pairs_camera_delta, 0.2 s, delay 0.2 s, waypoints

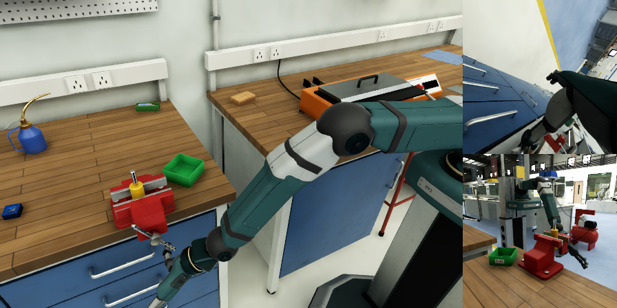R -207 313 755, -77 5 64, -32 83 -46, 96, tips 18 -37 105, 21 130 107, 4 131 108. Camera 1494, 0 -81 -59

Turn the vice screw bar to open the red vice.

position x=+0 y=-2 z=+2 thumb thumb_x=-2 thumb_y=-1 thumb_z=-1 index index_x=+0 index_y=+1 index_z=+0 middle middle_x=+0 middle_y=+0 middle_z=+0
